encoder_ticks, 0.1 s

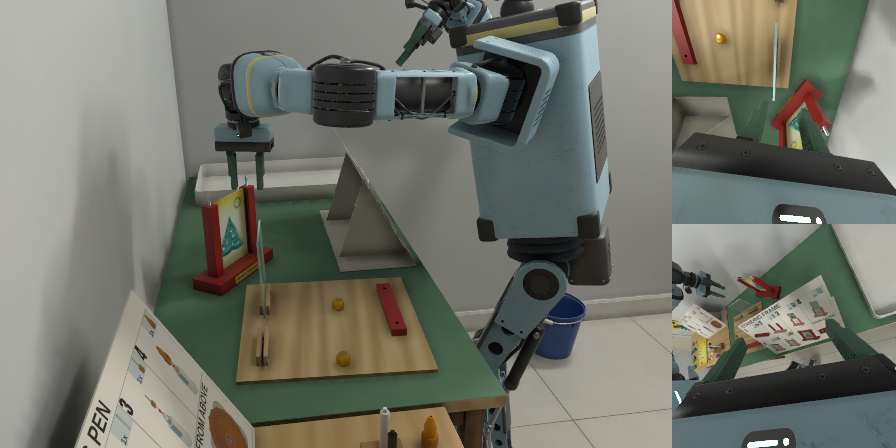R joints 75 64 -25 131 -77 81 42, 375 -210 467, 39 63 -68, 48 -76 -43, 110. L joints 116 66 -104 95 95 -87 -38, 469 422 269, 1 0 -100, 92 40 1, 42. Torso joints 497. Base. Camera -233 1371 652, 43 -82 -38, -89 -46 -1
2902,2778,1769,3535,1176,2964,2530,110,3365,2794,860,3130,3127,1061,1619,42,497,0,0,2048

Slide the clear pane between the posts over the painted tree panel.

2902,2778,1767,3534,1175,2965,2529,110,3341,2887,862,3182,3131,1095,1660,42,497,0,0,2048
